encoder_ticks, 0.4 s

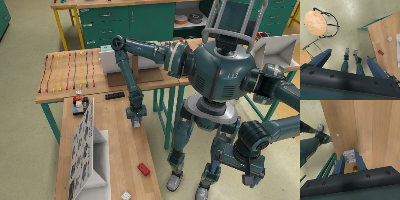R joints 50 95 -99 134 -126 56 10, 207 -368 20, 0 -2 -100, 66 -75 1, 31. L joints 116 28 -101 73 -68 98 -135, 530 160 371, 0 0 -100, 0 -100 0, 110. Torso joints 492. Base. Camera 969 69 1044, -66 -30 -69, -43 90 1
2621,3129,924,3576,609,2683,2160,31,3369,2361,901,2878,1270,3166,510,110,492,0,0,2048

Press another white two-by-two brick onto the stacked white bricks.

2645,3260,990,3575,764,2680,1982,1,3370,2361,901,2878,1270,3167,510,110,492,0,0,2048
